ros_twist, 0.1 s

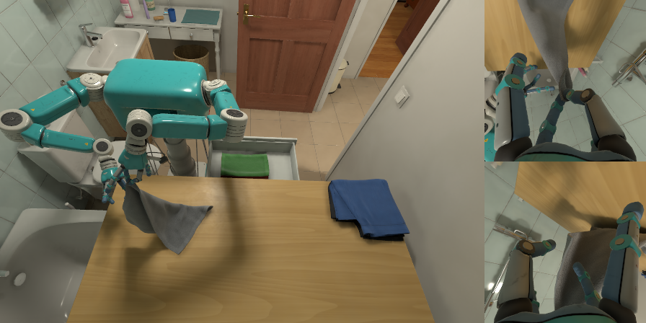R 491 -89 1004, 79 35 -50, -26 94 24, 42, tips 0 -28 123, 94 0 110, 0 27 123, -90 0 114. L 510 26 1192, 40 -31 -86, 57 82 -3, 0, tips 0 4 122, 75 0 122, 0 -5 125, -75 0 122. Base. Camera 884 376 1881, -57 2 -82, -3 100 4

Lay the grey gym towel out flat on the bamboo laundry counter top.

right_twist: {linear: {x: 0.054, y: 0.026, z: -0.032}, angular: {x: -0.10, y: -0.03, z: -0.15}}
right_gripper: {position: 0.042}
right_thumb: {thumb_x: 0.000, thumb_y: 0.000, thumb_z: 0.000}
right_index: {index_x: 0.000, index_y: 0.000, index_z: 0.000}
right_middle: {middle_x: 0.000, middle_y: 0.000, middle_z: 0.000}
right_ring: {ring_x: 0.000, ring_y: 0.000, ring_z: 0.000}
left_twist: {linear: {x: 0.000, y: 0.000, z: 0.000}, angular: {x: 0.00, y: 0.00, z: 0.00}}
left_gripper: {position: 0.000}
left_thumb: {thumb_x: 0.000, thumb_y: 0.000, thumb_z: 0.000}
left_index: {index_x: 0.000, index_y: 0.000, index_z: 0.000}
left_middle: {middle_x: 0.000, middle_y: 0.000, middle_z: 0.000}
left_ring: {ring_x: 0.000, ring_y: 0.000, ring_z: 0.000}
cmd_vel: {linear: {x: 0.000, y: 0.000}, angular: {z: 0.00}}
